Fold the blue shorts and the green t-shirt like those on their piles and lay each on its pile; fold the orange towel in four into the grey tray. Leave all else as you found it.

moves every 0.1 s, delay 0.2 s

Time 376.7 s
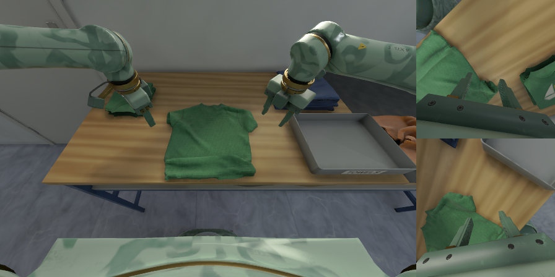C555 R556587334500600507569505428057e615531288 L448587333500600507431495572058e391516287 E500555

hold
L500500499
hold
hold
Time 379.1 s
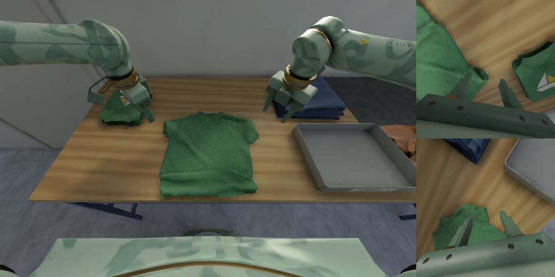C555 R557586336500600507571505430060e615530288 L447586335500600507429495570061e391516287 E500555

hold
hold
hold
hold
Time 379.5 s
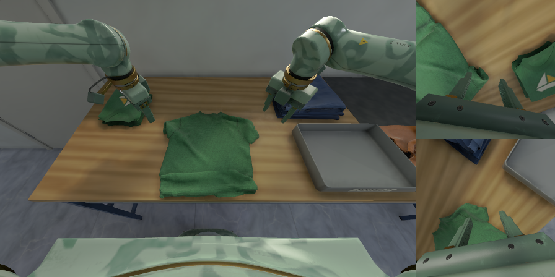C555 R557586336500600507571505430060e615530288 L447586335500600507429495570061e391516287 E500555

R494504505499508500497 L505504505499504500497
R488509511498515500500 L511509511499508500500
R486512514498518501500 L513512514498510500495
R486511514498519501496 L513512514498510500495
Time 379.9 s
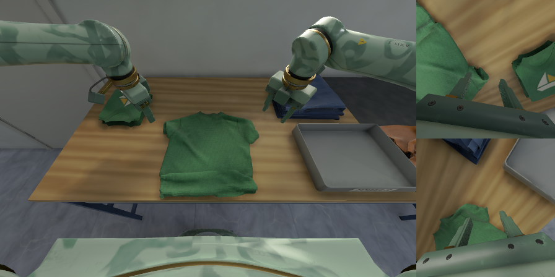C555 R556587337500600507568505427058e614531290 L448587336500600507430496572060e392516289 E500555

R486511513499519501500 L513511513499510500500
R485511513499518500497 L513511513499510500500
R486511513498518500500 L513511513499510500500
R485511513498518501500 L513511513499510500496
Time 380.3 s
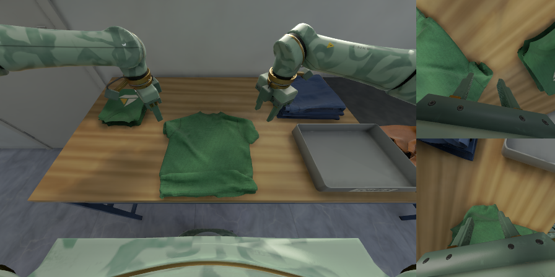C555 R550592343501600503546503411053e606534295 L453592342501600503442498581053e399520295 E500555

R485511513499518501500 L513511513499510500500
R486510513499518501496 L513511513498510500500
R486510514498518501500 L513511513498510500500
R486511514498518500497 L513511513499510500495
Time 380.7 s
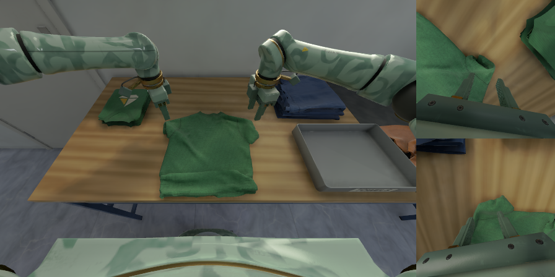C555 R544597348501600500520500402050e598538300 L459597348501600501455500589049e406525300 E500555

R485511513499519500500 L512511513499510500500
R486511512499517501500 L511511512499509500500
R492515508499510501500 L507514507500506500500
R497518503500504500500 L503517502500502500500
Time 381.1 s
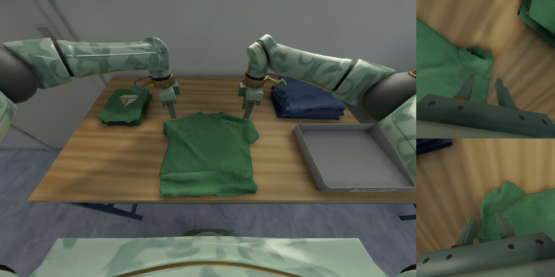C555 R538602354500600497493497400043e588542304 L464602354501600497469503595044e415531304 E500555

R499519500 L500519500
R500518499 L500520499
R500519499 L500519500
R500518500500500500495 L500518500500500500495
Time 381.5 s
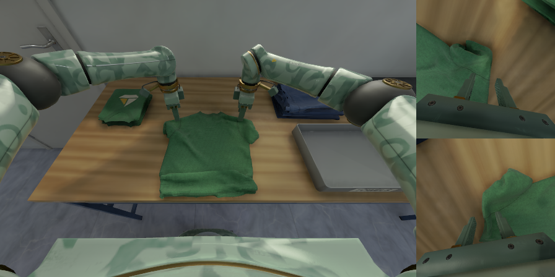C555 R535609357500600496483496402043e584547305 L466609356501600496474504596044e419536305 E500555

R500511499 L500511499
R500503498500500500495 L500503497500500499493
R500500497 L501500497
R500500497500500501495 L501500498500500500495
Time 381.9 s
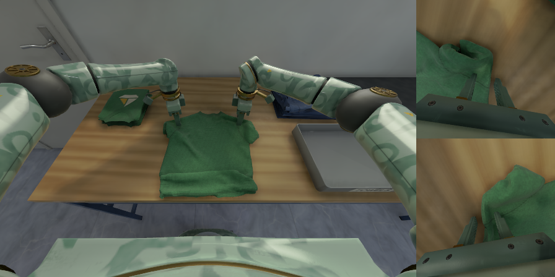C555 R535616356500600496483496402038e583551304 L466616356500600496474504596039e420540305 E500555

R499499498499500501500 L501500498
R500499498499500500495 L501500497499500500492
R500499498 L500500497
R500500497500500500490 L500500498499500500496
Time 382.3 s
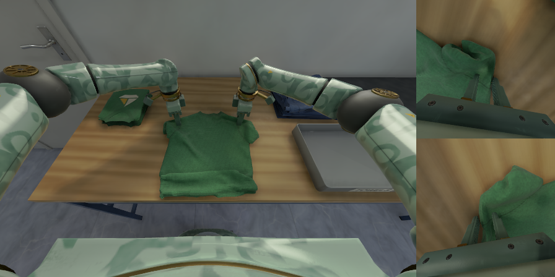C555 R535616356499600496483495402029e584551304 L466616355501600496474504596028e420540305 E500555

R500500497499500500490 L500500498
R500500498499500500497 L500500498500500500494
R499499498 L500500497
R499500497499500500497 L500501497499500500497
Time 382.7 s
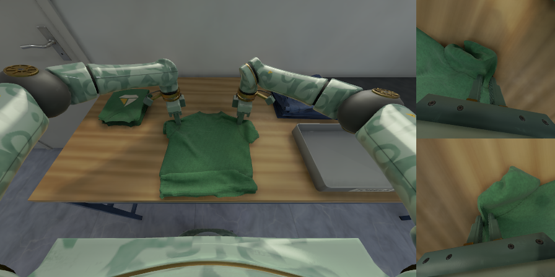C555 R535616355499600495483495402014e584551304 L467616354501600494474506596016e420541305 E500555

hold
R500500498 L501501498
hold
R500500499500500500495
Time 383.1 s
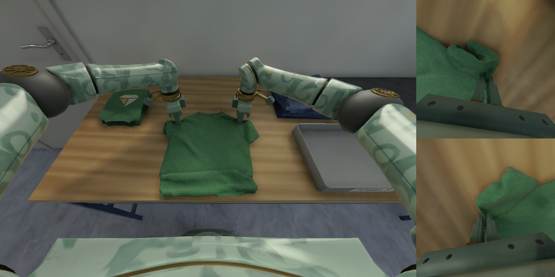C555 R535616354499600494483493402007e584551304 L467616353501600494474507596007e419540305 E500555

hold
hold
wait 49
R500493499501498500500 L499494499501501500500
R500486499502497500500 L499487499502503500500
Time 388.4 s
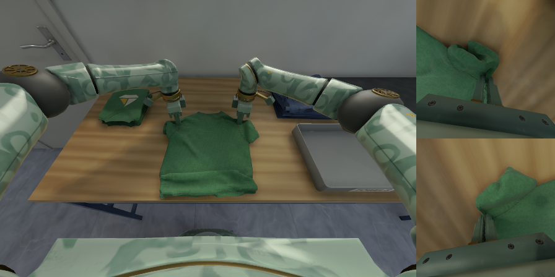C555 R535616354499600493483493402002e584551304 L467616353501600494474507596007e419540305 E500555

R500482499503497500500 L500483500503504500495e495486499
R500483499504497500500 L500482499503504501500
R500484500503497499500 L500483499503504501500
R500482500503497499500 L500482499503504501500
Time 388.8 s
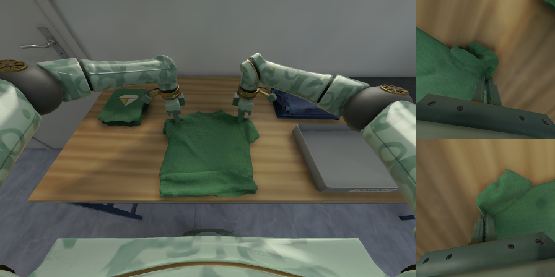C555 R535612353499600496486496401002e586548304 L467612353501600496477504597003e418537305 E500555

R500478496502497500500 L499478497503504500500
R501474493502497500500 L500474495502505500500
R502472493501497500500 L500472493501505500500
R502472493501497500500 L499472493501505500500
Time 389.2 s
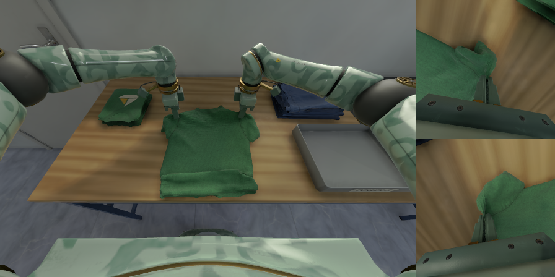C555 R535604353500600500491500400002e589544304 L467604352500600501483499599003e415532304 E500555

R501472493501497500500 L499471493501505500500
R501471493501497499500 L500471493501505501500
R501471493501497500500 L500472493501504501500
R501472493502497500500 L500472493501504500500
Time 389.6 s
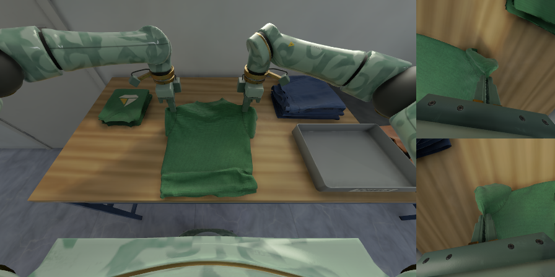C555 R536592350500600503495503400002e592537303 L467592350500600503490497599003e412525302 E500555

R501472492502497500500 L499472493501505500500
R501474493501497500500 L499473494501505500500
R500484496 L500483496501503500500
R500494498
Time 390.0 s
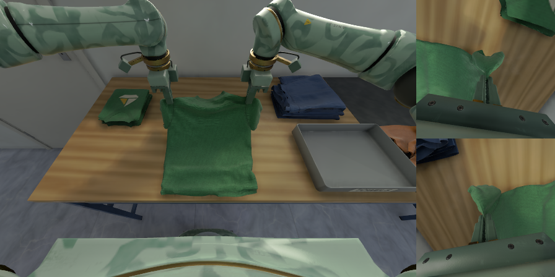C555 R536580348500600505499505400002e594530302 L467580347500600504497496600003e410518300 E500555

hold
hold
hold
hold
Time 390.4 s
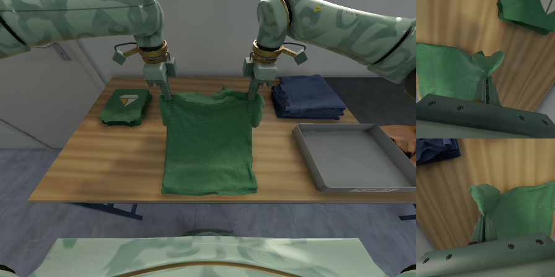C555 R536576346499600505501505400002e595528301 L467576346500600505499495600003e409516299 E500555

R500500500
hold
hold
hold
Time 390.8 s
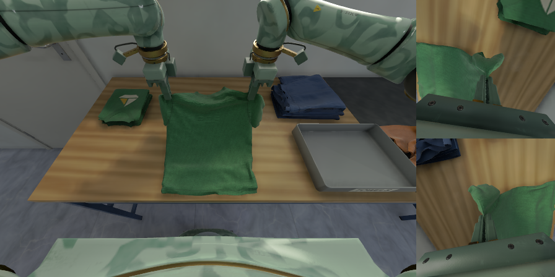C555 R536576347499600505501505400002e595528301 L467576346500600505499495600003e409516299 E500555

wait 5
R500506507501504499500 L499506507501496500500
R500512514501508499500 L499512514501493500500
R500515518501509500500 L499515518501491500500
R501515518501509500500 L500515518501490500500
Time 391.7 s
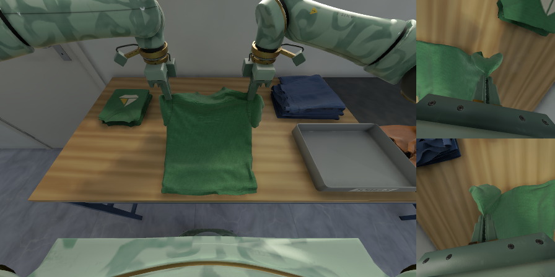C555 R536578349500600505497505400002e594528302 L466578348500600506495494600003e410517300 E500555

R500515517501510500500 L500515516501491500500
R499514517502509500500 L500515516501491500500
R496514514502507500500 L503515513502493500500
R493515510502506500500 L507515510502494500500e512506505
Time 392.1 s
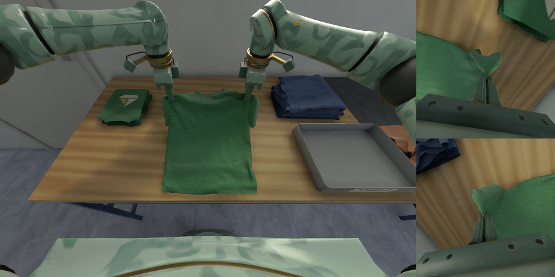C555 R536585356501600506483506402002e590532304 L466585356499600506482494598003e414521302 E500555

R490515508502505500500 L510515508501495501500e516504505
R490515508501505500500 L510515508501495501500e516506505
R490515508501505500500 L510515508502495500500e513511505
R490515508502505500500 L509515508502495500500e512512504
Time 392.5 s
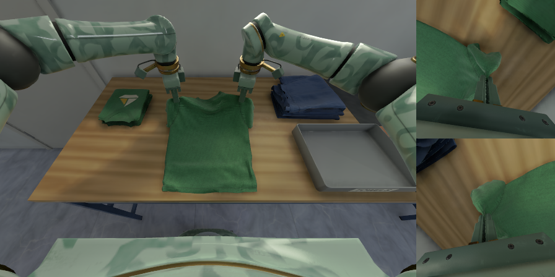C555 R533591361502600508475508404002e585537306 L469591360497600508474492596003e420524305 E500555

R490515508502504500500 L510515508502496500500e514511504
R491515508501504500500 L509516508501496500500e515509503
R493515507501503499500 L508515507501497500500e514509503
R493515505 L507515504
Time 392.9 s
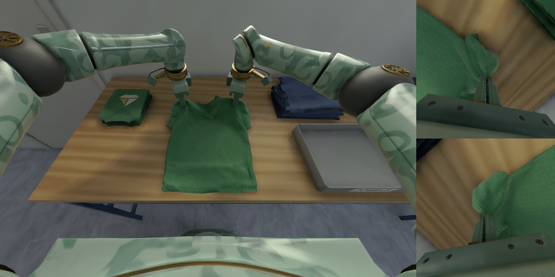C555 R529598364503600509468510406002e579541307 L473598364496599510467490594003e426529307 E500555

R493515503501500500500 L506514503501500500500
R494514503502500500500 L506514503
R495515503 L506515503502500501500
R495514503 L505514503
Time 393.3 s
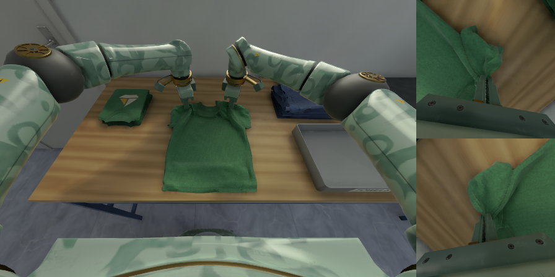C555 R526605367504599510467511406002e573544308 L476605366496599510466489593003e431533308 E500555

R496508502 L503508502
hold
L500500499
hold
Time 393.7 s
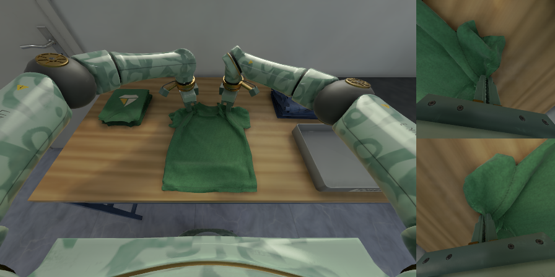C555 R524610368504599511467512406002e570548307 L478610368495599512466488593003e434537308 E500555

hold
R505500500500499500500 L496500501500501500500
R509501501500497500500 L491501501500503500500
R511502502500496500500 L489501502500503500500
R511502502500496500500 L488501502500503500500
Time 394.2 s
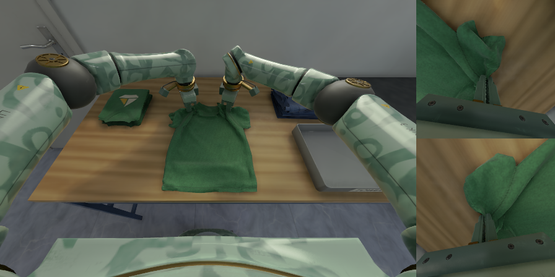C555 R525610368504599511467512406002e570548308 L477610368495599512467487593003e434537308 E500555

R512501502501497500500 L489501502500504500500
R512501502501497500500 L489501502500504500500
R511501502500496500500 L489501502500504500500
R511502502500496500500 L488502502501504500500
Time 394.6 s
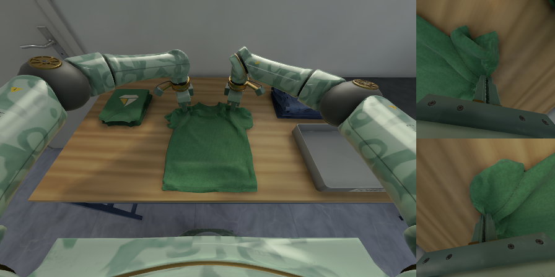C555 R530611369503599512472512405002e574548307 L472611369496599512472488595003e430538307 E500555

R511502501500496500500 L488502502501503500500
R510501501500497500500 L490501502500503500500
R507500501500498500500 L494500501
hold
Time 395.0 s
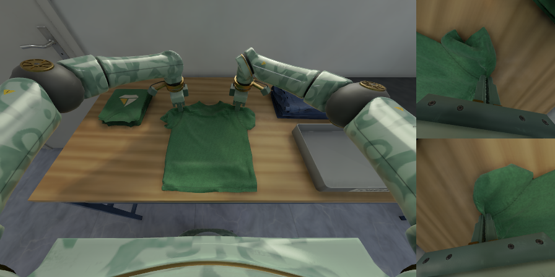C555 R534612370502599512478512403002e577548306 L467612370497599512477487596003e427539307 E500555

hold
hold
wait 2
R500499502501500500510 L500500502501500500510
R501499504502500499521 L499500504502500500521
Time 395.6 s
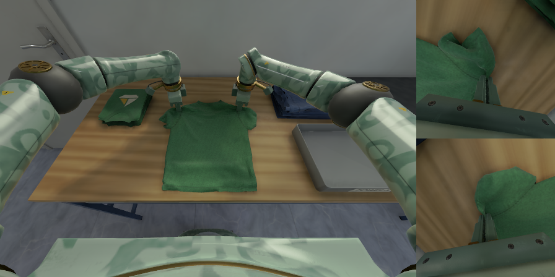C555 R536612370502599512480512403002e578548306 L466612370497599512479488597003e426539307 E500555

R501500505503500499500 L499499505503500500500
R501500505503500500512 L498499505503500500512
R501499505502500500500 L499499505502500501500
R502496505502500499504 L499496505502500501504
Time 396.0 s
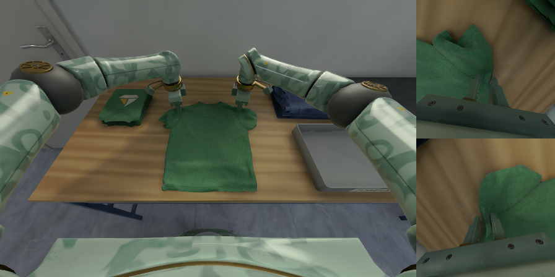C555 R536612372503599515480515403034e578548306 L465612372497599515479485597035e426540307 E500555

R503478503503500499500 L498478503503500501500
R505461500502499499503 L495461500e488474498
R508464495501492499500 L492464495501495499500
R510479491500486498500 L489479491500490498505
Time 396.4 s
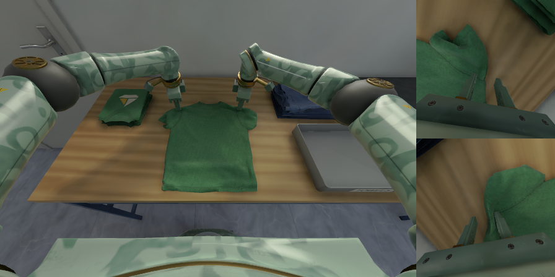C555 R537606374504598518480519404042e578547306 L465606374496598518479481596040e426538306 E500555

R511488490499483498500 L487488490499488497500
R511488490498482498505 L487488490499487497500
R512487489498481498500 L487488489498487497500
R512488489498482498500 L488487489499488497505
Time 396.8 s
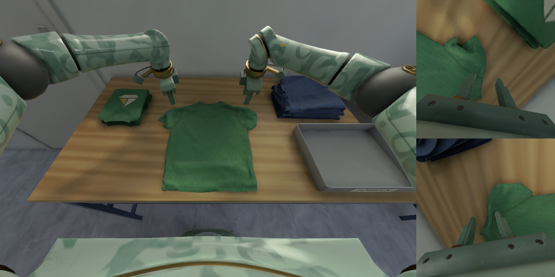C555 R542597371503598518501518402047e586540305 L460597370496598518465482592045e419529305 E500555

R512488490499482498500 L488488490499488497500
R511489489499482498505 L487488490499487497500
R512488489499482498500 L487488490498487497500
R512488489498482498500 L487487490499488497505
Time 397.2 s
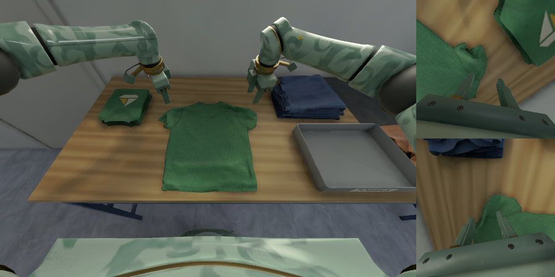C555 R547592367501599517528516405052e593536303 L455592366498599516447485584050e412525302 E500555

R512488490498482497500 L487488490499488497500
R510488491499483498500 L488489490499488497500
R507492494499490499500 L493493493
R503497497499497499503
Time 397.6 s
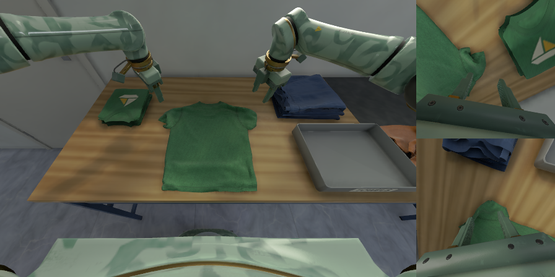C555 R552587363500599515553512416052e598532300 L449587362500599515432489573055e405521298 E500555

L500500500499499500500
R500500500500500500500 L500500500
L500499499500500500500
hold
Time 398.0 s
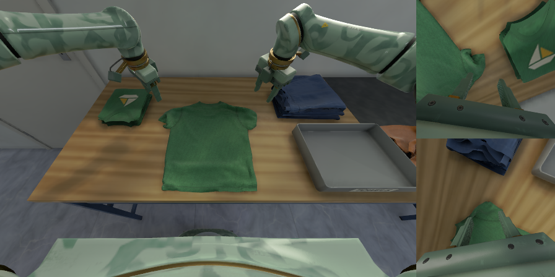C555 R553586362500599514558511419055e600531299 L448586361500599514429490569055e403520297 E500555

hold
hold
B500499496
B499497483
B497493465
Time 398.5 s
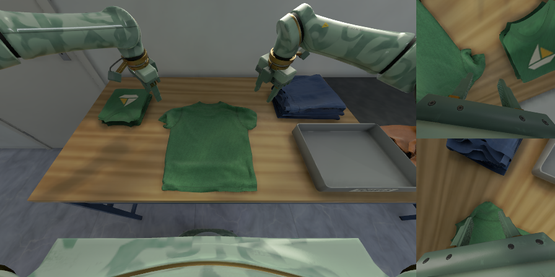C555 R553586362500599514558511419055e600531299 L448586361500599514429490570055e403520297 E500555

R502500499 B496490449
B495488439
B494487435
B494488438
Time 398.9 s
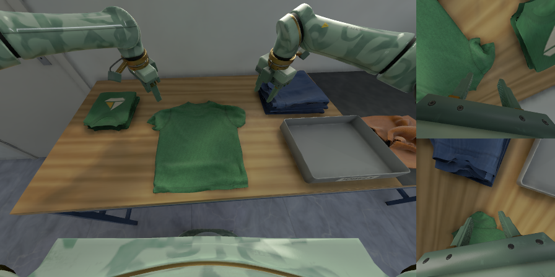C555 R553586362500599514558511419055e600531299 L448586361500599514429490570055e404520297 E500555

B496490446
B497492459
B498495477
hold
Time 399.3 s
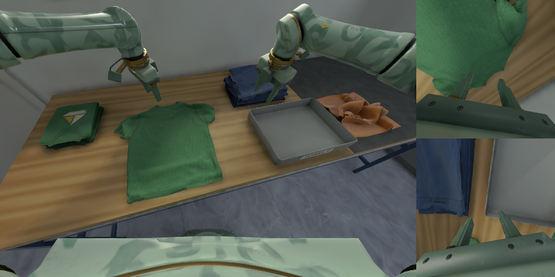C555 R553586362500599514558512419055e600531299 L448586361500599514429490570055e403520297 E500555

hold
hold
hold
hold
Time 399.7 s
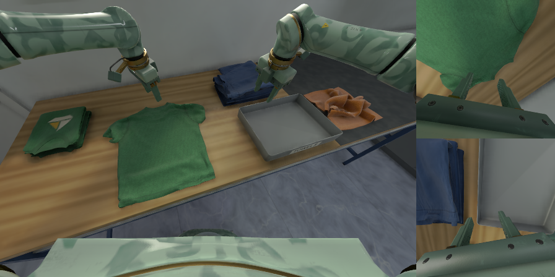C555 R553586362500599514558511419055e600531299 L448586361500599514429490569055e403520297 E500555

hold
hold
B500501500
B498507501
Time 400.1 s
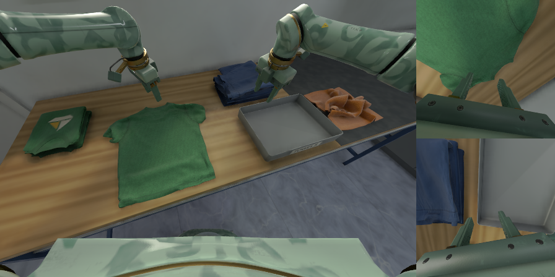C555 R553586362500599514558511419055e600531299 L448586361500599514429490570055e403520297 E500555

B496518503
B493530504
B490540505
B489545506
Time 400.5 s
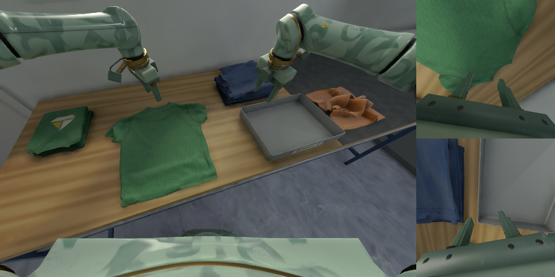C555 R553586362499599514558511419055e599531299 L448586361499599514429490570055e402520297 E500555

B489545507
B490541506
B492533505
B495522503
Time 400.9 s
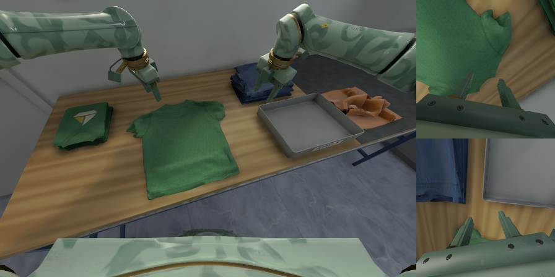C555 R553586362500599514558511419055e600531299 L448586361500599514429490570055e403520297 E500555

B498510501
hold
hold
hold
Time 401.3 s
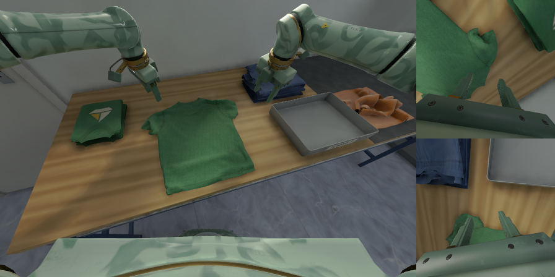C555 R553586362500599514558511419055e601531299 L448586361500599514429490570055e404520297 E500555

hold
hold
hold
hold
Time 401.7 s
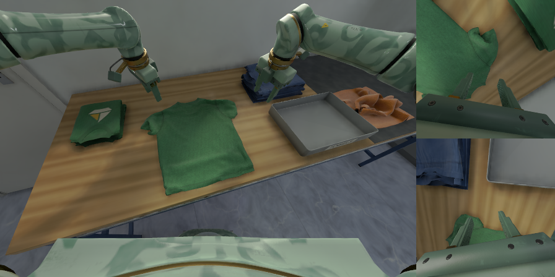C555 R553586362500599514558511419055e600531299 L448586361500599514429490570055e403520297 E500555

hold
hold
R485503486499494499497 L497503497499495499500
R470506473499488498500 L494506495499489499497
R463507466499485498500 L491508494498487499500
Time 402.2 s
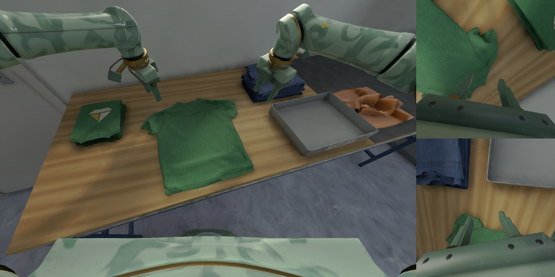C555 R553586362500599514558511419055e600531299 L448586361500599514429490570055e403520297 E500555

R464507466498485499500 L491507494498487498500
R464508467498485499500 L492507494498487498500
R464508468498485498500 L492507494498487499500
R464508467498484498500 L492507494498487499500
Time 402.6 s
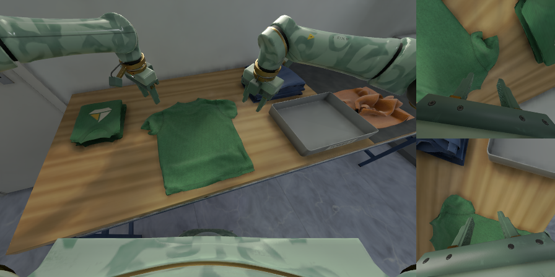C555 R539589349500599512573508432052e598531300 L445589359500599512418493556052e401521296 E500555

R465508467498485498496 L492507494499487498500
R465507467498485499500 L493508493498487498500
R464507468498485499500 L492508493498488498497
R464508468498485498500 L492507494498488499500
